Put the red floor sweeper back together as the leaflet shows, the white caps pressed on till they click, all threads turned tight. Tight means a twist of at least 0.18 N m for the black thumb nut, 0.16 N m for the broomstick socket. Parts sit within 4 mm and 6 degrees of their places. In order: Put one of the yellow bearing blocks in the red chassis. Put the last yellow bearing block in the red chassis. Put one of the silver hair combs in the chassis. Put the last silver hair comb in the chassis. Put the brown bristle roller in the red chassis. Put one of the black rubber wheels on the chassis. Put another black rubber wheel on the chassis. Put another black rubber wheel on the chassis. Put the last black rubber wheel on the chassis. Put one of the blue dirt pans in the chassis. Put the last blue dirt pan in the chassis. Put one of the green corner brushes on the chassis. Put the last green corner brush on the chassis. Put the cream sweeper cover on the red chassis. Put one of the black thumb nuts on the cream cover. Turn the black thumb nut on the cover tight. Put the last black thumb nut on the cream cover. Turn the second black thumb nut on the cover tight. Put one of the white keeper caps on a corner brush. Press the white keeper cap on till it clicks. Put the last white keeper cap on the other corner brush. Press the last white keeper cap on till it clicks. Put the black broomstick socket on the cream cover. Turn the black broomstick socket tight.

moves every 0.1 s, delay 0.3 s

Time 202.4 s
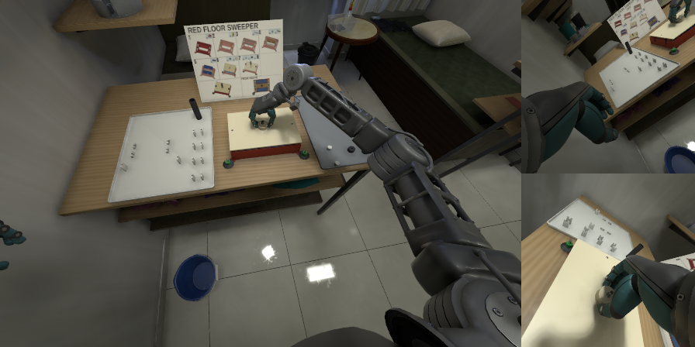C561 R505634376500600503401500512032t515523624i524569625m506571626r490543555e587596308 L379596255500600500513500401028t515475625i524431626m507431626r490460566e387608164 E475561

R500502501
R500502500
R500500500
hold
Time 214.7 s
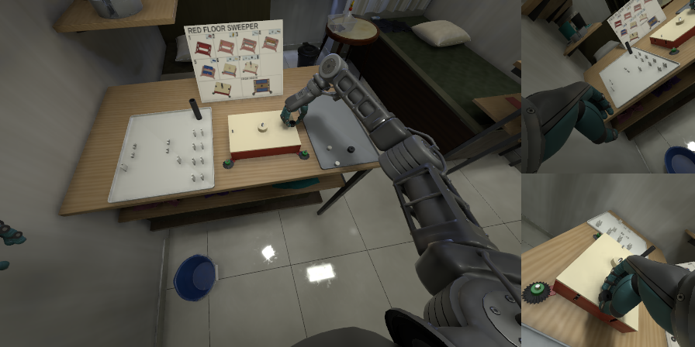C562 R531630379500600500401500484022t515527624i524563625m506564626r490543556e589590306 L374591255500600500513500401028t515475625i524431626m507431626r490460566e381603164 E475561

R500500500t501509498i499496499m500494497
Rt501510498
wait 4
R500500501500521500500
R500500501500542500500t501517495i499493498m500491496
R501500500500550500500t501527491i498488496m500487495
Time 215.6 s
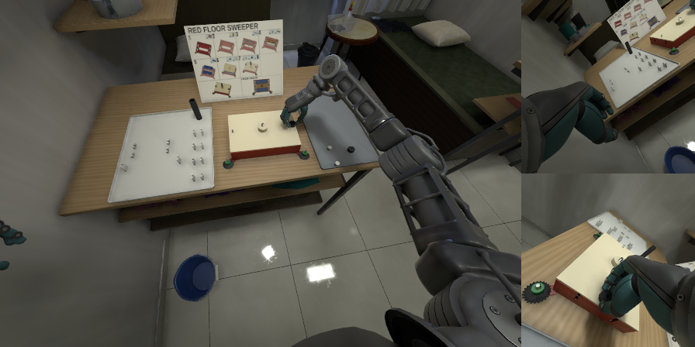C562 R531630379500600500401500484021t515527624i523563625m506564625r490543556e589590306 L374591255500600500513500401028t515475625i524431626m507431626r490460566e381603164 E475561

R500500501500548500500t502528490i498487496m499485494
R500500501500547501500
R501500501501546501500t502526491
R501500502500545500500t501524491i499489496m500487494
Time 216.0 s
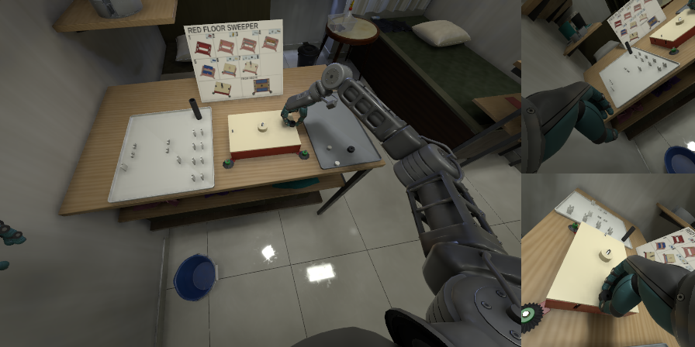C562 R531630379501600500410501544020t516529624i523562625m506564625r490543556e604593299 L374591255500600500513500401028t515475625i524431626m507431626r490460566e381603164 E475561

R501500502500546500500t501521493i499490497m501488495
R501500502500550500500t500520494i498491497
R501500501500553500500t500519494i498492497m500489495
R502500501500557500500t500518495m499490496
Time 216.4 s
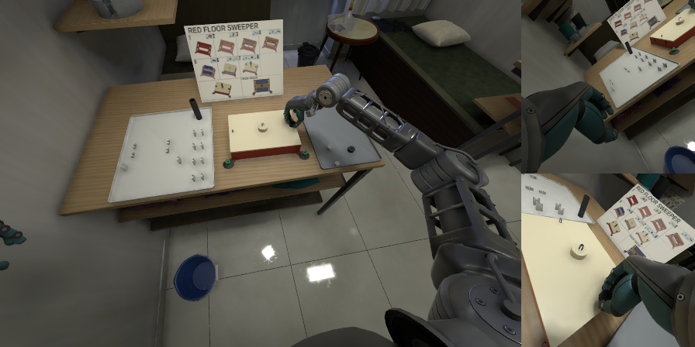C562 R531630380500600500448500585019t516529624i524562625m505564625r490543556e608593296 L374591255500600500513500401028t515475625i524431626m507431626r490460566e381603164 E475561

R502500501500560499500i499492498
R502500501500562499500t500515496i499494499m500491497
R503500500500558499500t499513496i499496498m500493497
R502500499500537499500i499496498
